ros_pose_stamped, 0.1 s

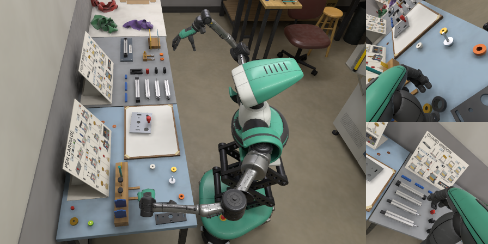R 404 -459 329, 0 1 -100, 100 0 0, 96, tips 15 -12 123, 21 106 124, 4 106 125, -13 107 122, -28 104 102. L 531 379 42, 0 0 -100, -12 99 0, 45, tips 15 -17 125, 23 -76 125, 6 -77 125, -10 -40 66, -21 -39 60. Base. Camera 455 1008 1286, -4 -68 -73, -100 -1 6
right_pose: {position: {x: 0.4041, y: -0.4592, z: 0.3292}, orientation: {x: -0.707, y: -0.707, z: -0.001, w: 0.004}}
right_gripper: {position: 0.0960}
right_thumb: {thumb_x: 0.0150, thumb_y: -0.0120, thumb_z: 0.1231}
right_index: {index_x: 0.0211, index_y: 0.1057, index_z: 0.1242}
right_middle: {middle_x: 0.0039, middle_y: 0.1063, middle_z: 0.1253}
right_ring: {ring_x: -0.0125, ring_y: 0.1067, ring_z: 0.1216}
right_little: {little_x: -0.0281, little_y: 0.1044, little_z: 0.1022}
left_pose: {position: {x: 0.5306, y: 0.3788, z: 0.0416}, orientation: {x: -0.059, y: 0.998, z: -0.001, w: 0.001}}
left_gripper: {position: 0.0447}
left_thumb: {thumb_x: 0.0153, thumb_y: -0.0167, thumb_z: 0.1246}
left_index: {index_x: 0.0233, index_y: -0.0763, index_z: 0.1255}
left_middle: {middle_x: 0.0060, middle_y: -0.0767, middle_z: 0.1251}
left_ring: {ring_x: -0.0098, ring_y: -0.0403, ring_z: 0.0661}
left_little: {little_x: -0.0214, little_y: -0.0392, little_z: 0.0595}
base: {forward: 0.0000, left: 0.0000, turn_left: 0.000}

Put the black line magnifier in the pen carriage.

right_pose: {position: {x: 0.4040, y: -0.4592, z: 0.3292}, orientation: {x: -0.707, y: -0.707, z: -0.001, w: 0.004}}
left_pose: {position: {x: 0.5332, y: 0.3835, z: 0.0382}, orientation: {x: -0.011, y: 1.000, z: 0.005, w: 0.000}}
left_gripper: {position: 0.0444}
left_thumb: {thumb_x: 0.0154, thumb_y: -0.0162, thumb_z: 0.1242}
left_index: {index_x: 0.0233, index_y: -0.0764, index_z: 0.1255}
left_middle: {middle_x: 0.0060, middle_y: -0.0765, middle_z: 0.1252}
left_ring: {ring_x: -0.0106, ring_y: -0.0404, ring_z: 0.0662}
left_little: {little_x: -0.0210, little_y: -0.0385, little_z: 0.0596}
